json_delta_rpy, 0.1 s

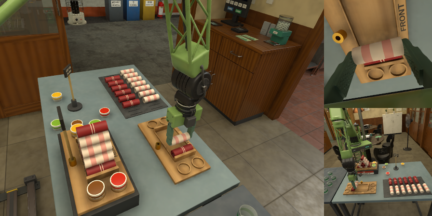R 762 -214 67, 0 0 -100, 87 -49 0, 77. Base. Camera 255 -402 595, 70 38 -60, 53 -84 9

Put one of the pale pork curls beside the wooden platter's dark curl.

{"arm": {"position": {"x": 0.6, "y": 0.0, "z": -6.8}, "grip": 0.72}}
